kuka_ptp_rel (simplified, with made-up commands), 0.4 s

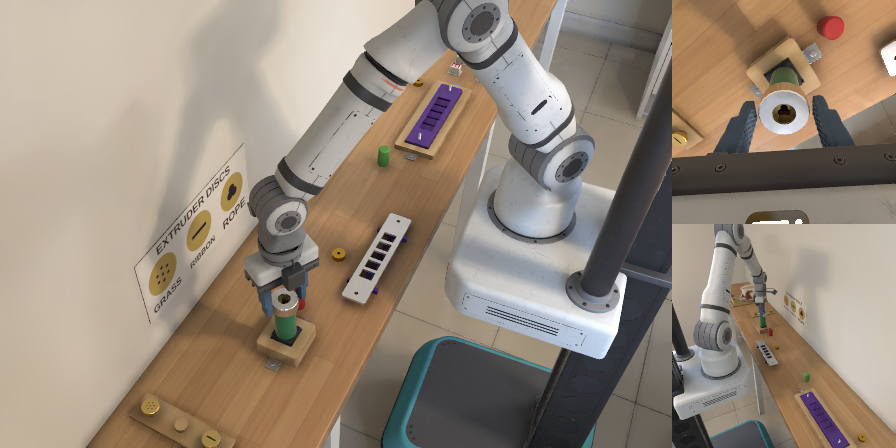R joints -48 31 109 0 40 -99, 397 375 128, 0 0 -100, -55 -84 0, 54. Torso joints 573. Base. Camera 47 1035 1102, 25 -64 -73, -92 -38 2

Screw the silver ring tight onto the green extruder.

PTP_REL {A1 -0.08, A2 -0.12, A3 0.09, A4 0.03, A5 -0.04, A6 -1.83}
GRIP(35.4)
